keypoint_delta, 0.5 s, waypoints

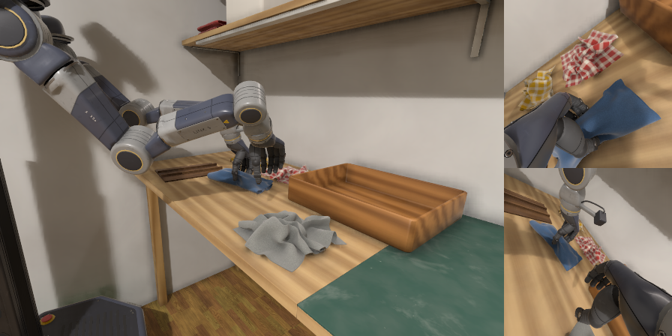R 29 208 696, 5 99 13, 33 -14 93, 50, tips 15 14 124, 21 79 125, 4 79 125, -12 79 121, -27 81 109. L -37 286 913, -16 97 -18, -64 -24 -73, 39, tips 15 -20 124, 21 -74 125, 4 -74 125, -13 -68 122, -27 -70 109. Base. Camera 1070, 0 27 96, 100 -1 0

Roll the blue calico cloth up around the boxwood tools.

R500500500498501496501499504t500500500i500500500m500500500r500500500l500500500 L500500500503502503497499496t500499500i500500500m500499500r500500500l500500500
